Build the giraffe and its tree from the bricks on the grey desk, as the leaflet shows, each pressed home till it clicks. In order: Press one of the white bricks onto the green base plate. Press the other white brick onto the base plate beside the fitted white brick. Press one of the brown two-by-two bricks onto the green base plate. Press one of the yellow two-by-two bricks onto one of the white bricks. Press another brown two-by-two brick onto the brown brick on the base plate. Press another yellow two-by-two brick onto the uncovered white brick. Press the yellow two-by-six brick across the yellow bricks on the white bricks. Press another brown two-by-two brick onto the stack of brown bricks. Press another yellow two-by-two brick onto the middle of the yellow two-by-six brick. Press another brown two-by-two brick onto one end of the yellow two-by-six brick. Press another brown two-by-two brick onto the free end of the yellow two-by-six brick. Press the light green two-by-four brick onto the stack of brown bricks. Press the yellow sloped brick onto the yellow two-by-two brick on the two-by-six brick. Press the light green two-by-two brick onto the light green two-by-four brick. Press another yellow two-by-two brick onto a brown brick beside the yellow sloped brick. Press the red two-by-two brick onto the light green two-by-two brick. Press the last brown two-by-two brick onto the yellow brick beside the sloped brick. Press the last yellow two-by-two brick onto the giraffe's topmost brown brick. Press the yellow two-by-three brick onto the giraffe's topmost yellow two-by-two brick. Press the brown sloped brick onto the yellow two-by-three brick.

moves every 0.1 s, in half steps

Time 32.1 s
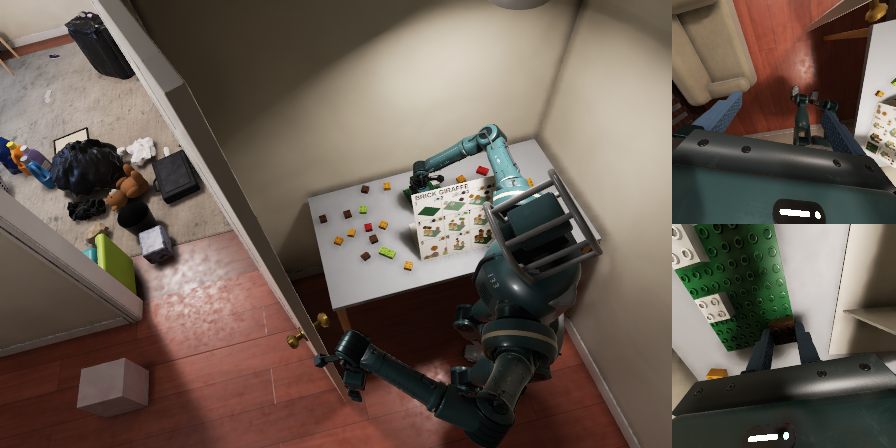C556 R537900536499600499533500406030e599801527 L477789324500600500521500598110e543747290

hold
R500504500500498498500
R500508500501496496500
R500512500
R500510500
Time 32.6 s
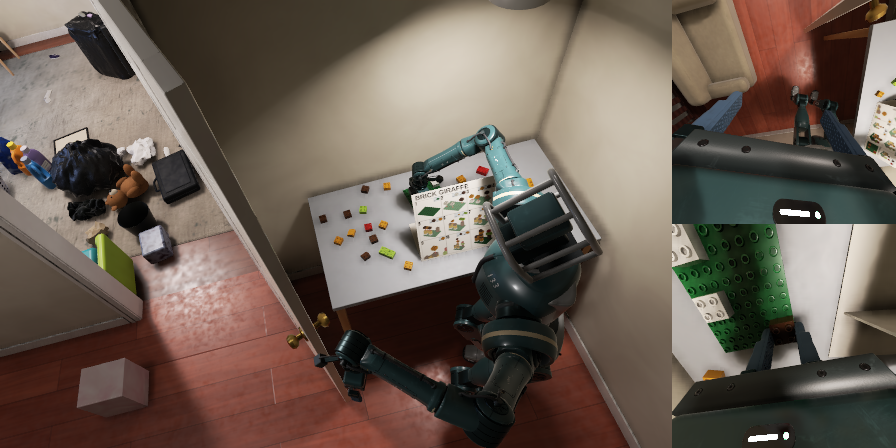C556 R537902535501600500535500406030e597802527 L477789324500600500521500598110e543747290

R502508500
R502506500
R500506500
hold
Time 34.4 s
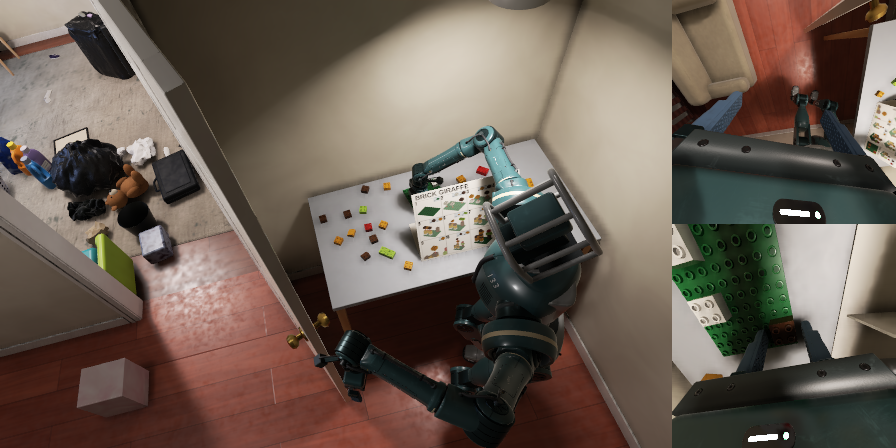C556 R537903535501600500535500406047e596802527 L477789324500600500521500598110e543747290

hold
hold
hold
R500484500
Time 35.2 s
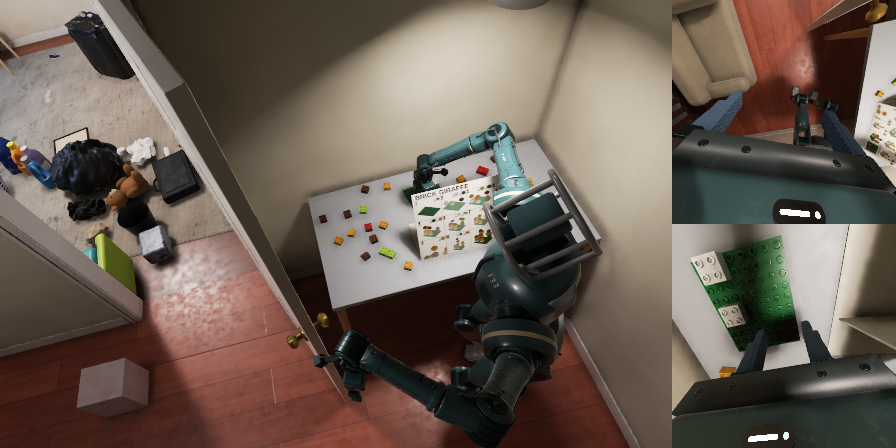C556 R543893540500600500536500407047e605800528 L477789324500600500521500598110e543747290

R585470552498494500500
R592484557498494500500
R592490557500496500500
R594494558500496500500
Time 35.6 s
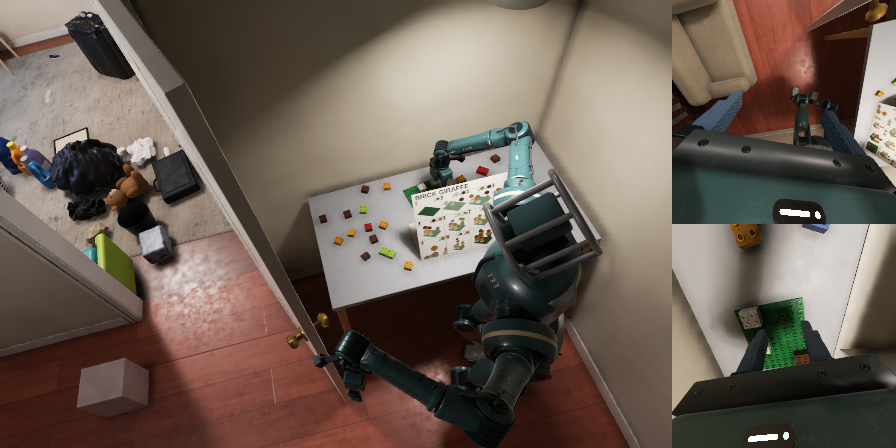C556 R562889551500600500539500408047e622799525 L477789324500600500521500598110e543747290

R594500560500494500500e556502481
R594506560e547504483
R588514555500496498500e535504485
R574524546
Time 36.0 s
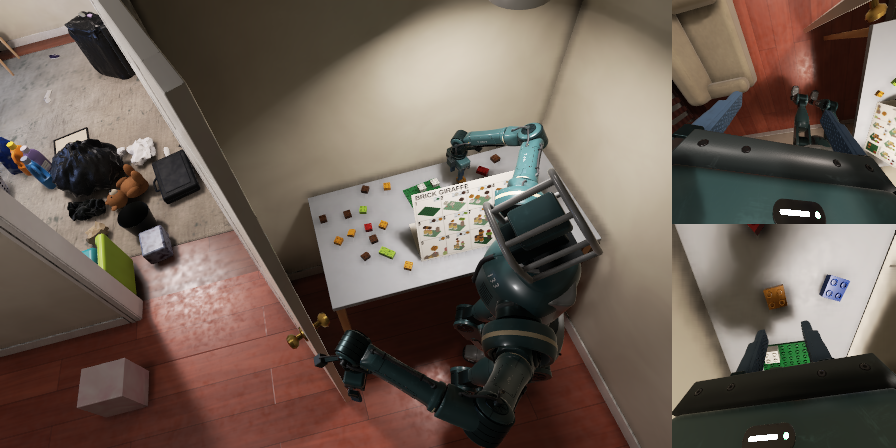C556 R581891563500600499542499409047e632799522 L477789324500600500521500598110e543747290

R553532533500496500500
R529530519
R509522506
R500512500
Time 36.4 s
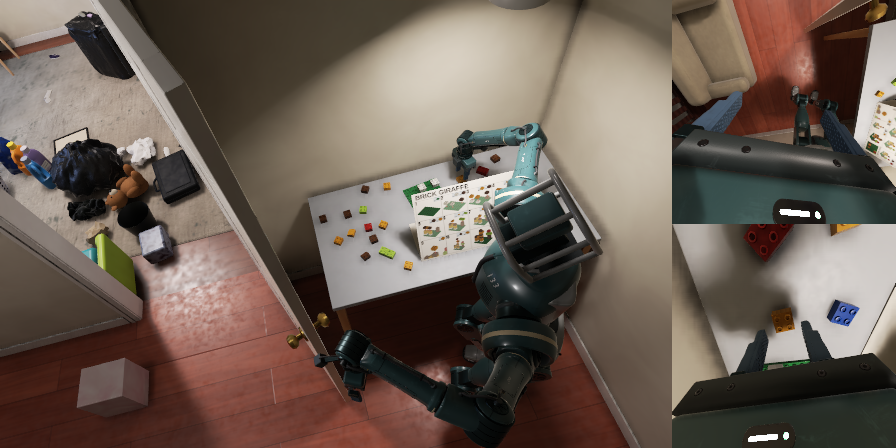C556 R586896567500600499544499410047e631799522 L477789324500600500521500598110e543747290

R500506500
R500502500
hold
hold
R500514500
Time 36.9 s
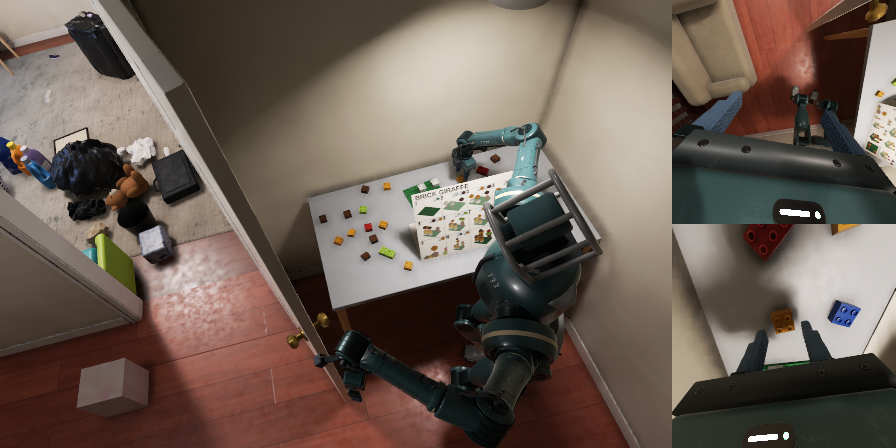C556 R586897567500600500543500410047e630799523 L477789324500600500521500598110e543747290

R500530502502502500500
R500538502e467494515
R500536502502500500460e466494513
R500526500500500500460e472498508
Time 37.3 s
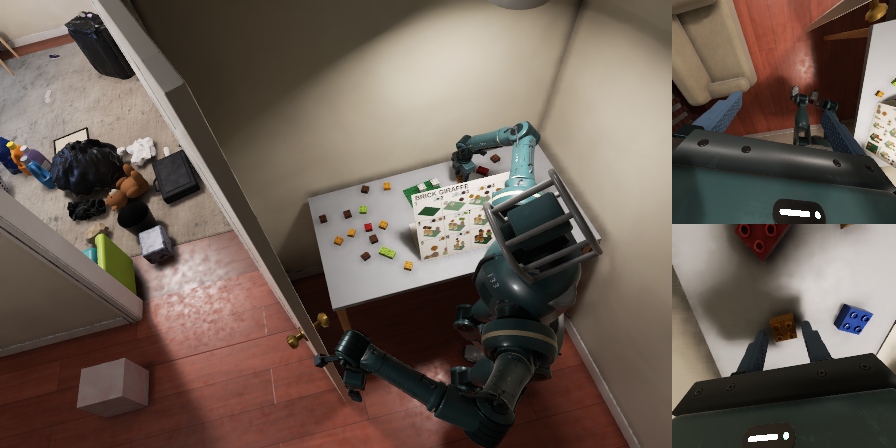C556 R586904567500600500543500410043e624799525 L477789324500600500521500598110e543747290

R498516500500500500460
R500506500500500500466
R500506500
hold
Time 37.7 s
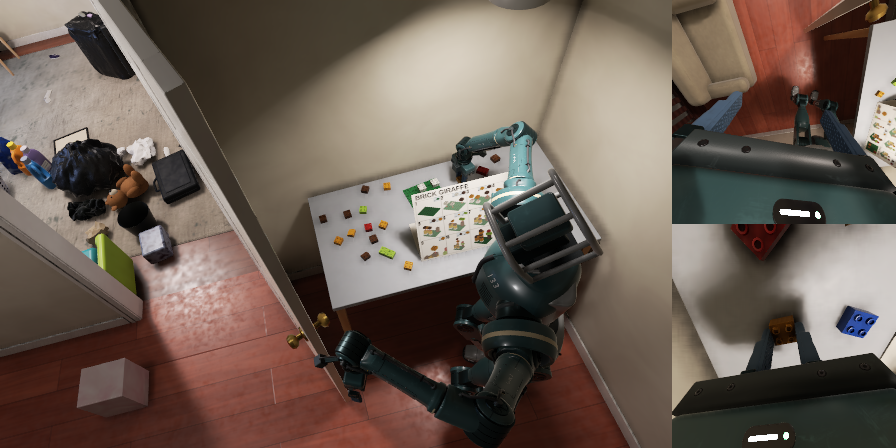C556 R586905567500600500543500409030e622799525 L477789324500600500521500598110e543747290

hold
R500492500
R496474499
R480448499500502500500
R462430496500506500500
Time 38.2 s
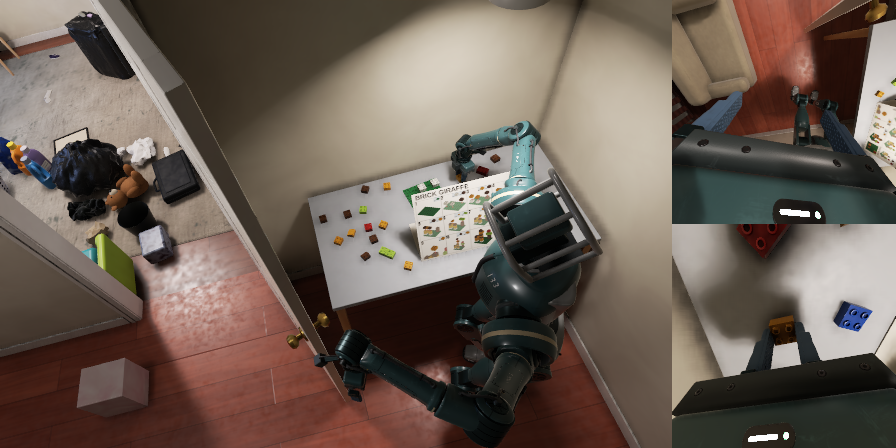C556 R584900567500600500542500409030e626798524 L477789324500600500521500598110e543747290

R436434494500508500500
R416450493498508500500
R402472490498508500500
R402490490500508500500
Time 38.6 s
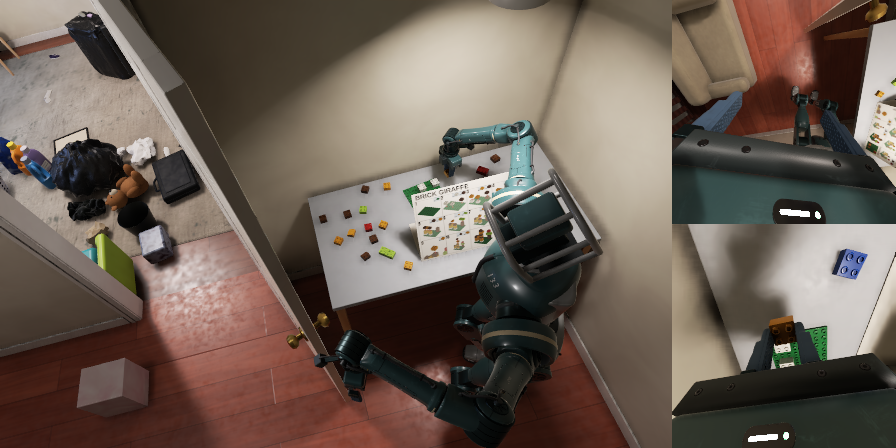C556 R569889565500600500537500407030e622798525 L477789324500600500521500598110e543747290

R422512494500506500500
R446528495
R474530498500502502500
R492520499
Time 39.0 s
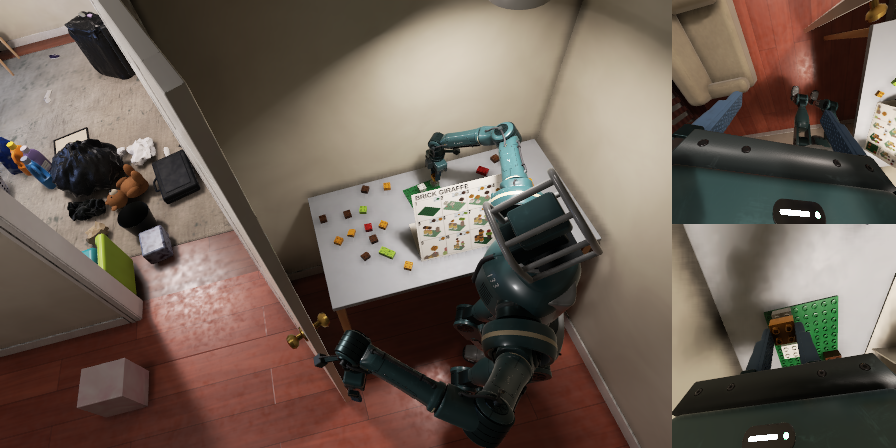C556 R556893564500600499534499406030e611800527 L477789324500600500521500598110e543747290

R500510500
R500506500
R500504500
hold
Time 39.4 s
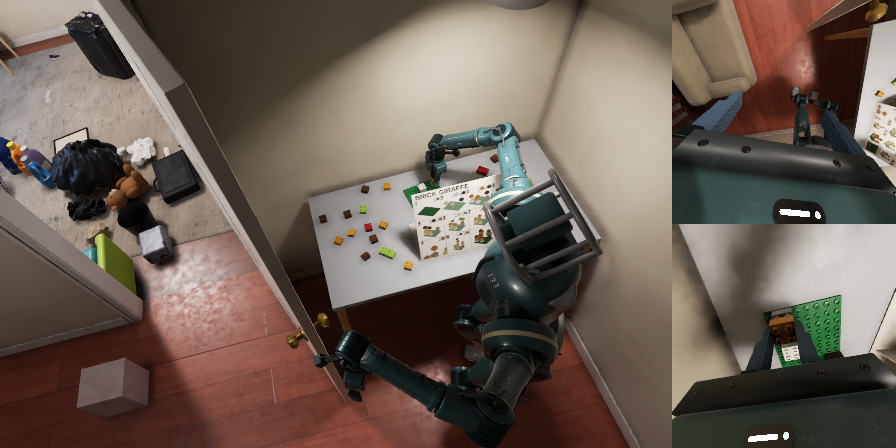C556 R556895564499600499534500406030e610801527 L477789324500600500521500598110e543747290

R500502500
hold
hold
hold
R500506500500500498500
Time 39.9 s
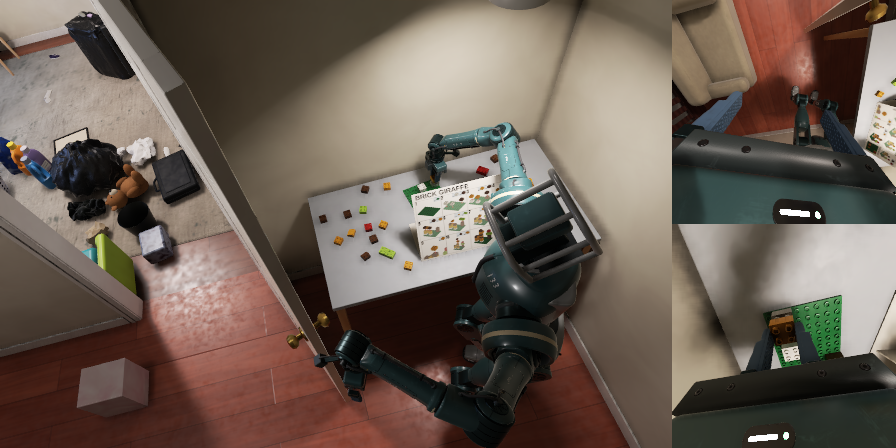C556 R556895564499600499534500406030e610801527 L477789324500600500521500598110e543747290

R500512500
R498514500502500498500
R500512502
R500510500
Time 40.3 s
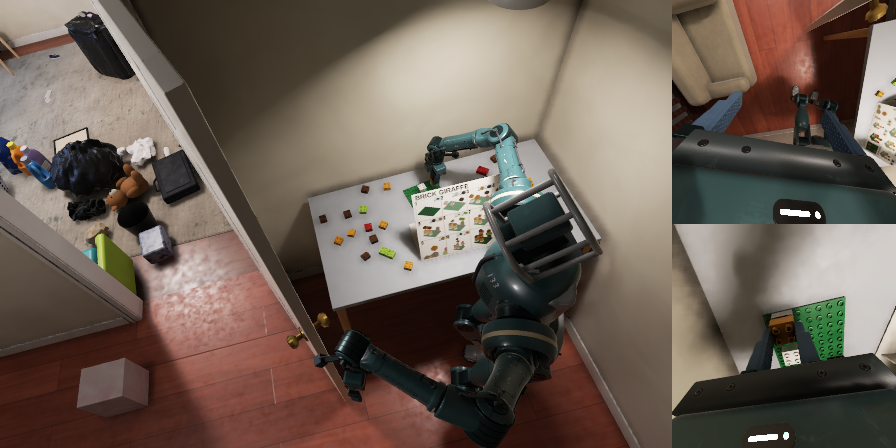C556 R556898564500600500534500406030e608801527 L477789324500600500521500598110e543747290

R500508500
hold
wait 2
R500512500
R500518500
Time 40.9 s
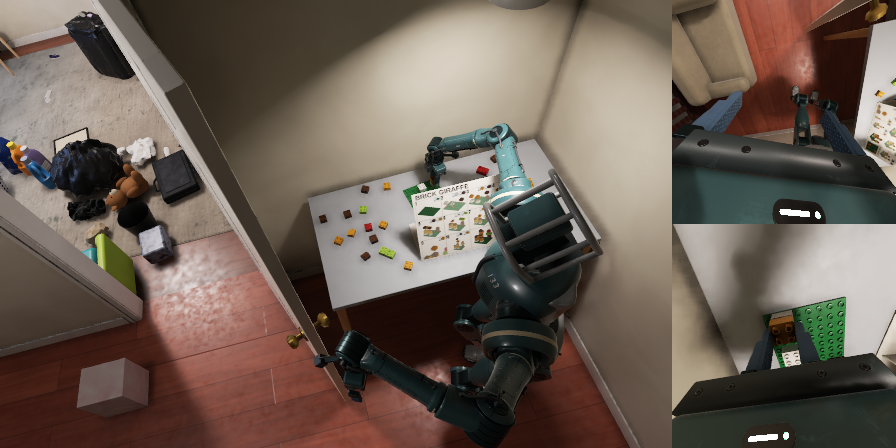C556 R556898564500600501534500406030e607802527 L478789324500600500521500598110e543747290

R500522500
R500524500
R500526500
R500524500
